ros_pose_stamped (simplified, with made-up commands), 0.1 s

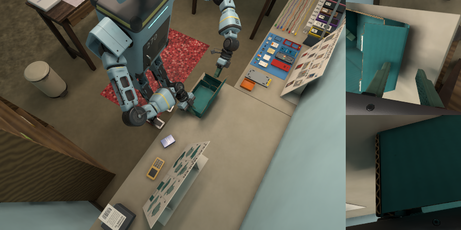R 433 -159 27, 67 -6 -74, 8 100 -1, 9. L 438 121 72, -1 -61 -79, 7 79 -61, 44. Base. Camera 598 -639 1120, -23 33 -92, 86 52 -3
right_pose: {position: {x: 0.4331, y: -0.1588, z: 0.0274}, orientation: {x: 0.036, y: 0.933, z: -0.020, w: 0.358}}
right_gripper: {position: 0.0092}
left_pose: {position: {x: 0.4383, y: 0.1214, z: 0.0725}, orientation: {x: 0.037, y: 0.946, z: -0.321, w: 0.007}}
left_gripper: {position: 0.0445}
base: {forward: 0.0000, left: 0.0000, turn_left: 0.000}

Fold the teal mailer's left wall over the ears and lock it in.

right_pose: {position: {x: 0.4329, y: -0.1610, z: 0.0157}, orientation: {x: 0.040, y: 0.934, z: -0.029, w: 0.354}}
right_gripper: {position: 0.0000}
left_pose: {position: {x: 0.4359, y: 0.0933, z: 0.0633}, orientation: {x: 0.035, y: 0.935, z: -0.353, w: 0.005}}
left_gripper: {position: 0.0444}
base: {forward: 0.0000, left: 0.0001, turn_left: 0.000}
